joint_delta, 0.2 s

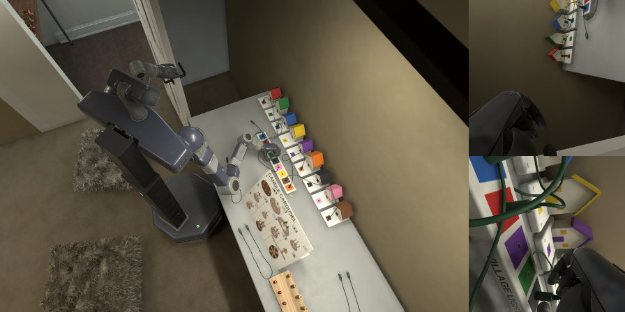R joints 80 33 -100 84 -26 -77 43, 433 -460 42, -24 -63 -74, 89 -45 10, 14, tips 18 26 107, 17 67 107, 6 44 74, -10 41 64, -22 40 56. L joints 51 43 -38 136 49 -105 -40, 419 220 355, 55 32 -77, -50 86 0, 12, tips 18 -28 106, 18 -65 107, 7 -44 75, -10 -41 66, -21 -39 59. Torso joints 616. Base. Camera -297 -732 1607, 35 28 -89, 56 -82 -3

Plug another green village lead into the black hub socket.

R451504528535511438484499t500501500i500499501m500500501r500500502l500500501 L501497499500499501498501t500501500i500500500m500500499r500500500l500500500 B500500500
